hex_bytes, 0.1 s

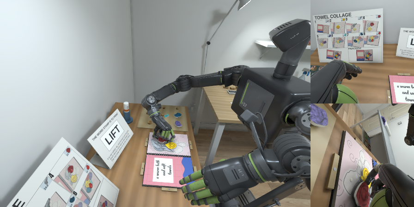R 56 593 596, -12 90 -42, 88 -11 -47, 29, tips 17 18 107, 16 78 108, 6 45 64, -10 43 57, -22 41 52. L 143 395 264, -17 88 44, 93 -1 37, 96, tips 15 12 123, 21 -106 124, 4 -106 125, -13 -107 122, -28 -104 102. Base. Camera 1454, 2 52 85, 100 -3 0

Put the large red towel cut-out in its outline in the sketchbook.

800800800800800800A1C8027FC80E80080980E800800800800800800800800800800800800800800800000800800800800800800800800800800800800800800800800800800
